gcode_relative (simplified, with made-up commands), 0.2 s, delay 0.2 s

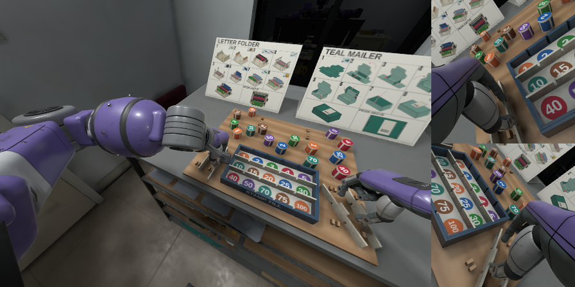R 442 -182 65, 3 2 -100, 84 54 4, 25, tips 15 19 124, 15 75 126, 7 43 74, -10 40 66. L 442 157 46, 4 0 -100, -100 2 -4, 14, tips 15 -27 124, 15 -69 125, 7 -44 74, -10 -40 66. Base. Camera 178 36 398, 64 32 -70, 45 -89 0

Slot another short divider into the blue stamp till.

T1 G91 G1 X0.0 Y0.0 Z0.0 A0.0 B0.0 C0.0 S24.5
T2 G91 G1 X0.2 Y-0.9 Z16.1 A0.0 B0.0 C0.0 S0.0
T2 M100 (thumb) 1.1 -9.2 -2.9
T2 M100 (index) 1.9 8.5 -2.9
T2 M100 (middle) 0.0 0.0 -3.1
T2 M100 (ring) 0.5 -0.2 -2.7
